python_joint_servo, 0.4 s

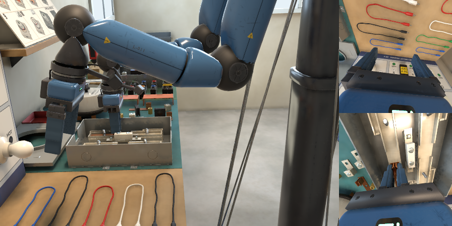R joints -20 11 79 0 -90 20, 480 -73 60, 0 0 -100, 0 100 0, 14. L joints 11 10 106 0 -101 -11, 525 305 203, 24 5 -97, -1 100 5, 94. Torso joints 845. Base. Camera 303 926 475, 0 -94 -35, -100 1 -3
right.servo_j([-0.342, 0.197, 1.374, 0.003, -1.572, 0.345])
right.gripper.move(0.014)
left.servo_j([0.198, 0.166, 1.845, -0.001, -1.762, -0.198])
left.gripper.move(0.094)
torso.move(0.845)
base.move(0.000, 0.000, 0.000)

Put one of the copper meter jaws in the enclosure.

right.servo_j([-0.341, 0.198, 1.369, 0.003, -1.569, 0.353])
right.gripper.move(0.026)
